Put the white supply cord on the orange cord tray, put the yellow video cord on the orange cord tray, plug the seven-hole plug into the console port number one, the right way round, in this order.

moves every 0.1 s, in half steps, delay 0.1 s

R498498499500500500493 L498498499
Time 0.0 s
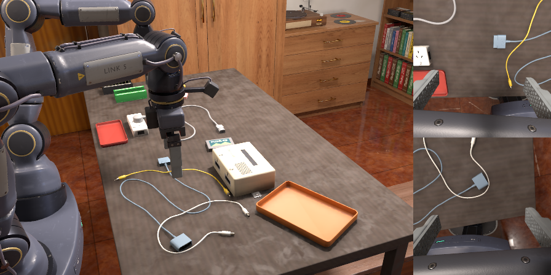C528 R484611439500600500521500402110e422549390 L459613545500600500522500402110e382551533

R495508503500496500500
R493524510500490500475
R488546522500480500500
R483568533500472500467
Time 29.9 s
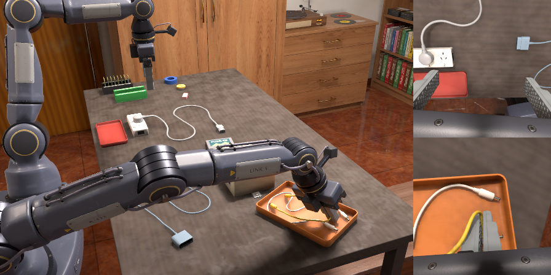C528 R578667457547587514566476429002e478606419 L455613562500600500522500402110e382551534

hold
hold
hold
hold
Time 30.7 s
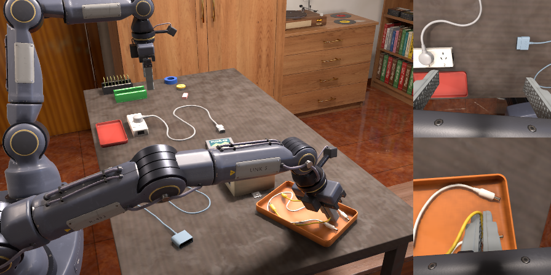C528 R578667457547587514566476429002e478606419 L455613562500600500522500402110e382551534

hold
hold
hold
R496498499500500500518
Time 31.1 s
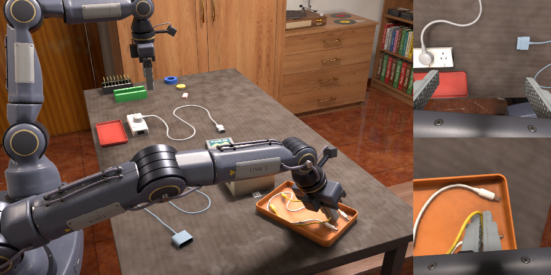C528 R578667457547587514566476429002e478606419 L455613562500600500522500402110e382551534

hold
hold
R499498498
hold
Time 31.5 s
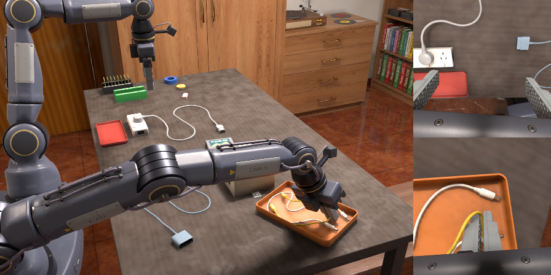C528 R578667457547587514566476429009e478605419 L455613562500600500522500402110e382551534

hold
hold
R495490495
R490478491
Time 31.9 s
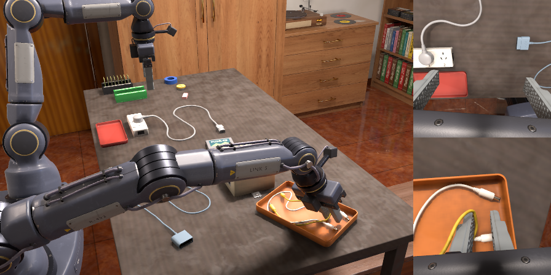C528 R578667457547587514566476429020e478605419 L455613562500600500522500402110e382551534

R477452487
R460428487e476428466
R452412485
R452414485
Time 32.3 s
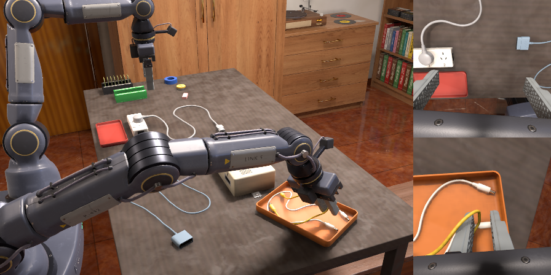C528 R572655454548587514565475429020e473590412 L455613562500600500522500402110e382551534

R462432487
R475458493
R487478496
hold
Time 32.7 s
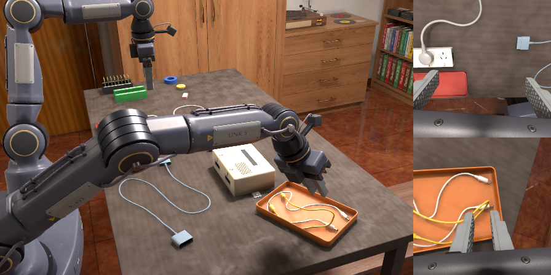C528 R566643452548587514565475429020e468582409 L455613562500600500522500402110e382551534

hold
R499498498
hold
hold
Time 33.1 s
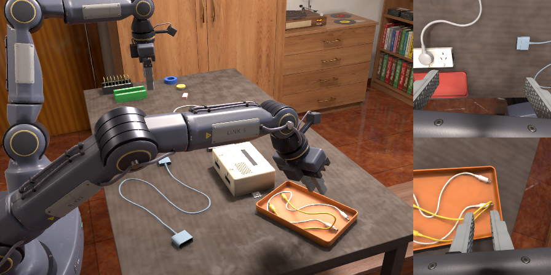C528 R565642452547587514566476429020e468581409 L455613562500600500522500402110e382551534

hold
hold
hold
L500508492500490500497
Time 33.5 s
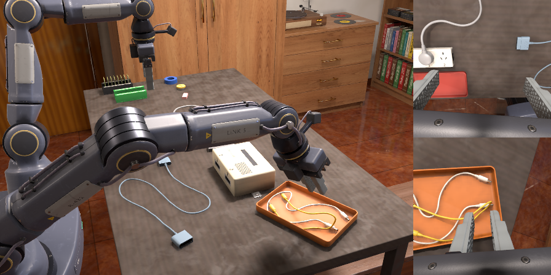C528 R565642452547587514566476429020e468581409 L455613562500600500522500402110e382551534

L502518484500480500491
L507532475500466500500
L509546467500452500484
L510552463500444500500
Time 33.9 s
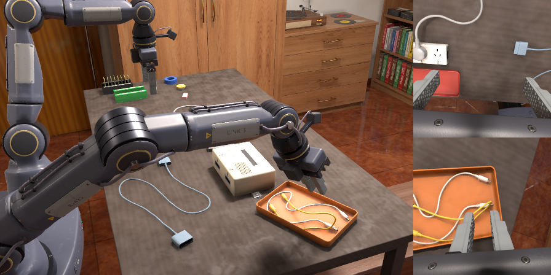C528 R565642452547587514566476429020e468581409 L457619558500600500541500409095e383551534

L510552463501444498492
L510550463501446498500
L510552463500444500494
L511552461500444500500
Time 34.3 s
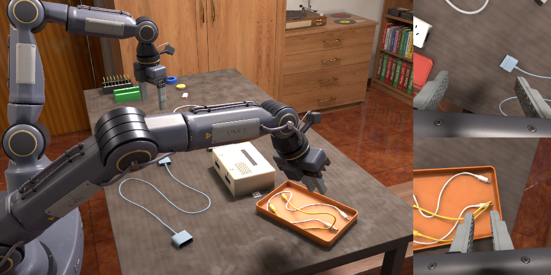C528 R565642452547587514566476429020e468581409 L459629552500600500571500430086e385551534

L511552461500444500493
L510550463500444500500
L510552463500444500493
L510552463501444498500
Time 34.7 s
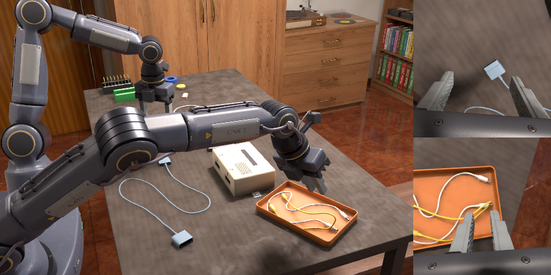C528 R565642452547587514566476429020e468581409 L462641543499600500594501466073e390552534

L511552461501444498493
L510550463500446500500
L510550465500446500497
L507536475501460498500
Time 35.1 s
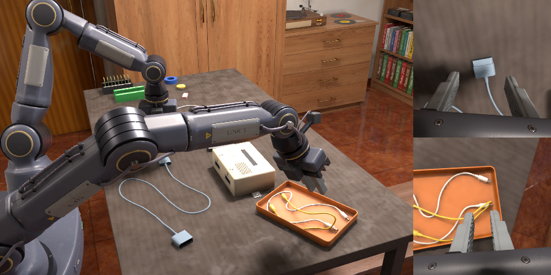C528 R565642452547587514566476429020e468581409 L464653535499600500600501508059e398553532

L503524482501472498500
L503510490
hold
L498498499498500499500
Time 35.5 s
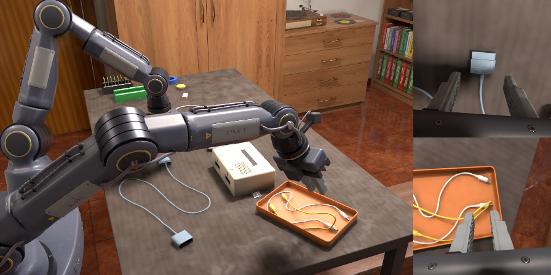C528 R565642452547587514566476429020e468581409 L466659531500600501595500530056e403554530

hold
L498498499500500500500
L498498499
hold
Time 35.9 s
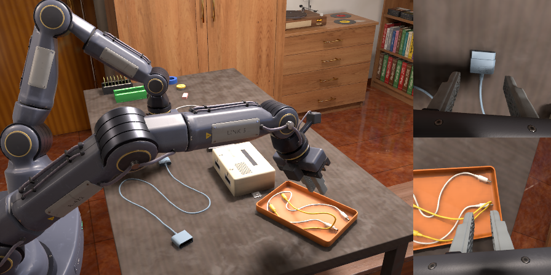C528 R565642452547587514566476429020e468581409 L466659531500600500595500530056e403554531

L498504499
L498512499
L498522501
L498532501
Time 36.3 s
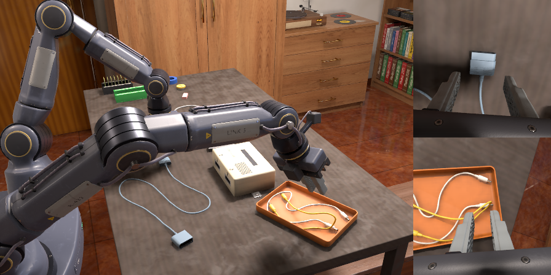C528 R565642452547587514566476429020e468581409 L466662532500600500595500530056e404555531

L498534501
L498532499
L498526499
L498516499
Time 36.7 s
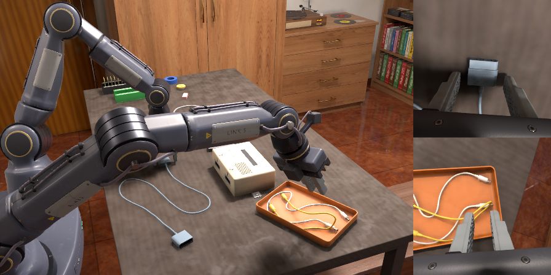C528 R565642452547587514566476429020e468581409 L466669532500600500595500530056e408556531

L498506499
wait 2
L498498499500500500460
L498498499500500500460
L498498499500500500460
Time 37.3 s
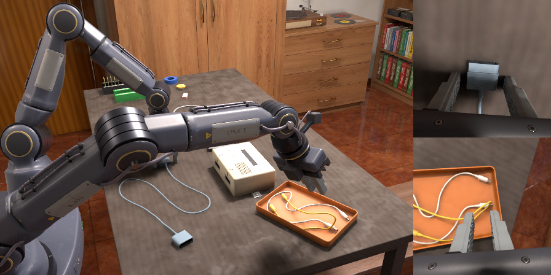C528 R565642452547587514566476429020e468581409 L466670532500600500595500530056e409557531

hold
L498498499500500500460
L498498499500500500490
L498498499501500498490
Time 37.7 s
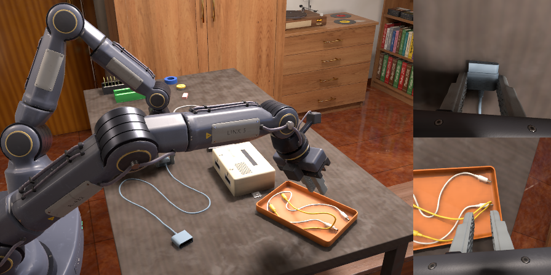C528 R565642452547587514566476429020e468581409 L466670532499600500595501530037e409557531

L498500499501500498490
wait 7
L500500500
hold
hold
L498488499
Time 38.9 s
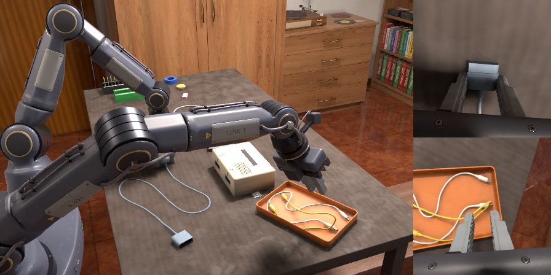C528 R565642452547587514566476429020e468581409 L466670532500600500595500530037e409557531

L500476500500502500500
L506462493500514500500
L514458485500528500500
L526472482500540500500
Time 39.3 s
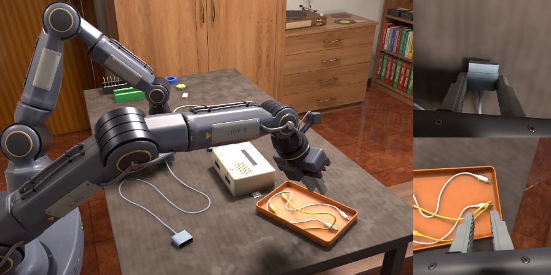C528 R565642452547587514566476429020e468581409 L467666532500600500597500526037e407556531

L532490476500550500500
L534500474500554500500
L534500474500556500500
L534500474500556500500
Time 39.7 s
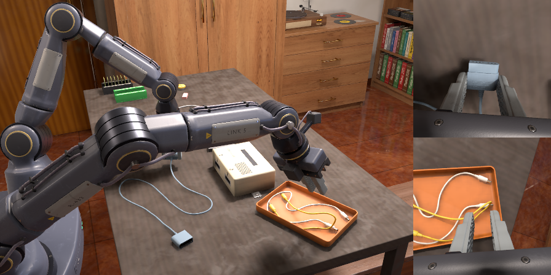C528 R565642452547587514566476429020e468581409 L475662526500600500599500485037e412558531

L534500474500556500500
L534500474500556500500
L534500476501554498500
L534502474501556498500
